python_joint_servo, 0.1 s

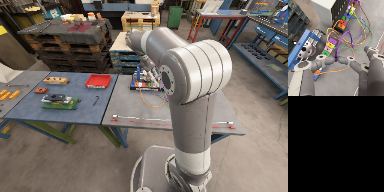R joints -42 19 -15 90 -48 84 162, 598 170 221, 24 -38 -89, -87 -50 -2, 7, tips 0 -16 158, 30 94 176, 0 14 161, -30 102 173. Torso joints 673. Base. Camera 16 167 677, 63 9 -77, 14 -99 0
arm.servo_j([-0.733, 0.327, -0.257, 1.571, -0.835, 1.471, 2.820])
arm.gripper.move(0.007)
arm.move_thumb(0.000, -0.016, 0.158)
arm.move_index(0.030, 0.094, 0.176)
arm.move_middle(0.000, 0.014, 0.161)
arm.move_ring(-0.030, 0.102, 0.173)
torso.move(0.673)
base.move(0.000, 0.000, 0.000)

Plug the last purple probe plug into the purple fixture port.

arm.servo_j([-0.762, 0.400, -0.309, 1.560, -1.014, 1.401, 2.883])
arm.gripper.move(0.000)
arm.move_thumb(0.000, 0.006, 0.141)
arm.move_middle(0.000, -0.021, 0.133)
arm.move_ring(-0.030, 0.103, 0.173)
